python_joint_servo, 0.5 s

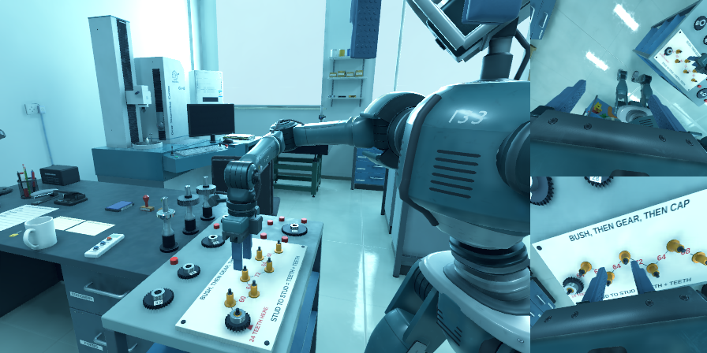R joints 81 47 -96 109 -100 80 -89, 427 -188 76, 0 1 -100, -47 -88 -1, 43. L joints -11 140 46 96 144 -103 40, 341 240 491, 0 0 -100, 0 -100 0, 110. Torso joints 419. Base. Camera 462 427 445, -14 -96 -26, -99 14 0
right.servo_j([1.420, 0.824, -1.675, 1.897, -1.739, 1.393, -1.560])
right.gripper.move(0.043)
left.servo_j([-0.200, 2.450, 0.811, 1.679, 2.510, -1.804, 0.698])
left.gripper.move(0.110)
torso.move(0.419)
base.move(0.000, 0.000, 0.000)

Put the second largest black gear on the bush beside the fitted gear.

right.servo_j([1.400, 1.175, -1.663, 1.940, -1.723, 1.362, -1.832])
